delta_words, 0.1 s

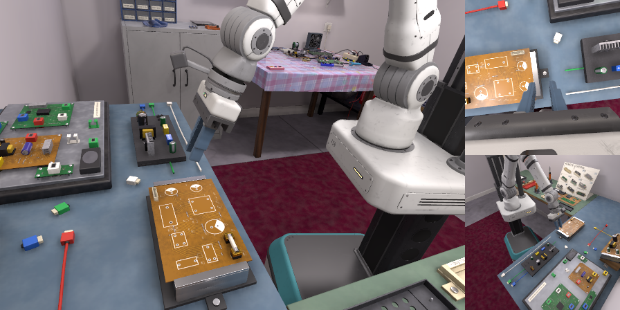R -49 265 456, -35 93 -11, -30 0 95, 23. Camera 358, 5 51 86, 100 -9 0

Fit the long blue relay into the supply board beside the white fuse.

R left 21 away 40 cw 22 tipright 1
